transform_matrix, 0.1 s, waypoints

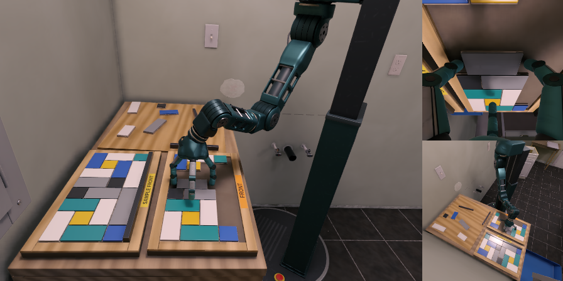R 210 508 47, -16 23 -96, -99 -9 14, 122, tips 0 -68 153, 62 36 152, -59 34 153. Base. Camera -156 1027 565, 45 -75 -49, -84 -54 6
matrix: 0.059 -0.986 -0.157 0.210 -0.969 -0.095 0.230 0.508 -0.241 0.138 -0.961 0.047; gripper: 0.122; thumb: 0.000 -0.068 0.153; index: 0.062 0.036 0.152; middle: -0.059 0.034 0.153
base: 0.000 0.000 0.000

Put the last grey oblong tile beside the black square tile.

matrix: 0.074 -0.992 -0.100 0.210 -0.958 -0.099 0.268 0.510 -0.276 0.076 -0.958 0.052; gripper: 0.121; index: 0.060 0.034 0.152; middle: -0.059 0.034 0.152
